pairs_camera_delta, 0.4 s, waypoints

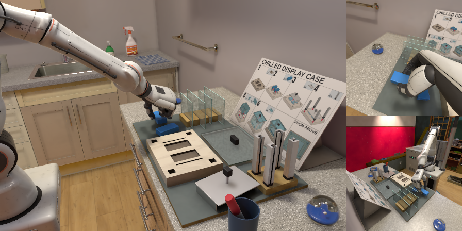R -58 -5 1116, -10 64 76, 94 -18 28, 19, tips 21 37 176, 21 95 177, 9 61 97, -14 57 87, -30 57 79. Base. Camera 1430, -6 -91 -42

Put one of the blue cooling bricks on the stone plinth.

position x=+15 y=-27 z=-69 rotation rx=+0.8 ry=+10.7 rz=+4.9 grip=-15 thumb thumb_x=+3 thumb_y=+34 thumb_z=-12 index index_x=+6 index_y=-34 index_z=-12 middle middle_x=+0 middle_y=+0 middle_z=-7 ring ring_x=+0 ring_y=+2 ring_z=-6 little little_x=-1 little_y=+2 little_z=-5 | base forward=+0 left=+0 turn_left=+0.0
